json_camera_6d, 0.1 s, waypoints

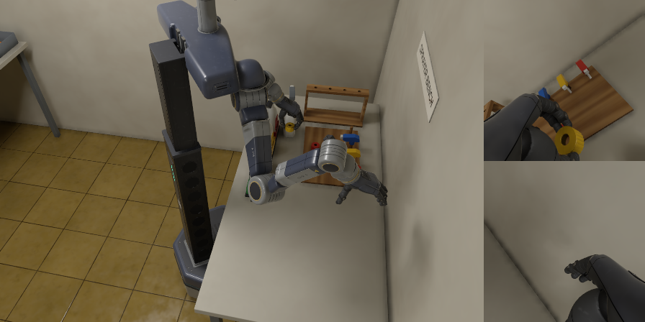R 344 110 1177, 2 71 71, 99 -12 8, 96, tips 15 -12 123, 21 106 124, 4 106 125, -13 107 122, -28 104 102. L 207 -153 1727, 3 71 70, -99 -8 13, 32, tips 15 -23 124, 24 -70 125, 6 -71 125, -10 -43 56, -22 -42 51. Base. Camera 1331, -3 -71 -71
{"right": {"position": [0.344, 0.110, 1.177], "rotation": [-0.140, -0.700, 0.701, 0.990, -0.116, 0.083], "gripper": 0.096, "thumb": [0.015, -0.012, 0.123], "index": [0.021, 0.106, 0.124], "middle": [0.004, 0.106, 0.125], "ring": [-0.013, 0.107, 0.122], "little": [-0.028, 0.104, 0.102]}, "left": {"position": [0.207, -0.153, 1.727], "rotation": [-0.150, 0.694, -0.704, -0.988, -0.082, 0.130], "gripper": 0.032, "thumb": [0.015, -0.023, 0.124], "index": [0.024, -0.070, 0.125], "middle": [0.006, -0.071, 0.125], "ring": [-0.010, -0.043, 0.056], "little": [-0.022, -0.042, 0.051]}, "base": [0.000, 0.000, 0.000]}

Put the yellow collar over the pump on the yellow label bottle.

{"right": {"position": [0.344, 0.110, 1.177], "rotation": [-0.140, -0.700, 0.701, 0.990, -0.116, 0.083], "gripper": 0.096, "thumb": [0.015, -0.012, 0.123], "index": [0.021, 0.106, 0.124], "middle": [0.004, 0.106, 0.125], "ring": [-0.013, 0.107, 0.122], "little": [-0.028, 0.104, 0.102]}, "left": {"position": [0.131, -0.209, 1.712], "rotation": [0.117, 0.700, -0.704, -0.993, 0.101, -0.065], "gripper": 0.018, "thumb": [0.016, -0.034, 0.122], "index": [0.023, -0.065, 0.124], "middle": [0.006, -0.066, 0.124], "ring": [-0.010, -0.042, 0.057], "little": [-0.022, -0.042, 0.051]}, "base": [0.000, 0.000, 0.000]}
